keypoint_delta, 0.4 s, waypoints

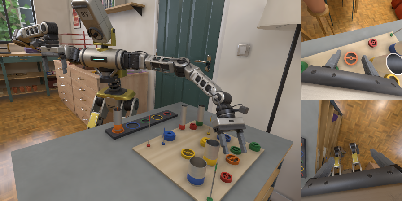R -507 163 923, 0 100 0, -95 0 30, 110. L 329 372 544, 11 76 -64, -98 0 -18, 64. Base. Camera 427, 1 32 95, 100 -4 0

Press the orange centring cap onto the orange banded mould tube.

L498529501 B500500500
